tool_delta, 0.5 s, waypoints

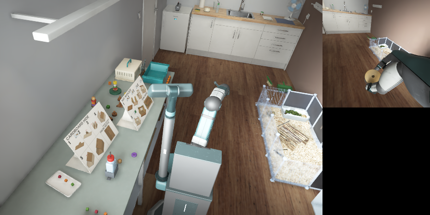R 561 1026 1562, -25 86 45, 88 1 48, 27, tips 15 17 124, 15 73 125, 7 45 62. Base. Camera 2074, 5 60 80, 100 -8 0

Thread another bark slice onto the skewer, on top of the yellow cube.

R500500500500500500485t501514498i501487498m500500500 B654500500
